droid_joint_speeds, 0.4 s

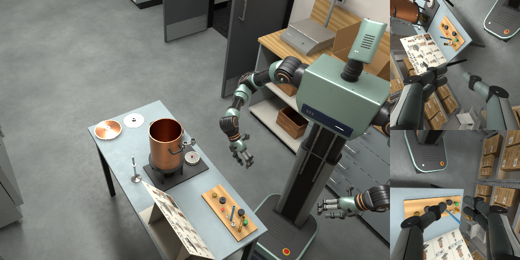R joints -22 43 122 70 -80 -66, 317 -228 1047, 2 55 -84, 9 83 55, 30, tips 0 -24 145, 12 23 146, -12 23 146. L joints 5 37 131 69 -97 -23, 419 197 1208, 22 -53 -82, -42 70 -57, 28, tips 0 23 145, 12 -22 147, -12 -22 146. Torso joints 932. Base. Camera 1273 223 2363, -53 -43 -73, -66 75 3

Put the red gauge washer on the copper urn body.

[0.01, -0.01, 0.00, -0.01, -0.01, 0.00, 0.76, 0.000, 0.000, 0.000, 0.000, 0.000, 0.000, 0.000, 0.000, 0.000, 0.00, 0.00, -0.01, 0.00, 0.01, 0.00, 0.77, 0.000, 0.000, 0.000, 0.000, 0.000, 0.000, 0.000, 0.000, 0.000, 0.000, -0.066, 0.200, 0.124]
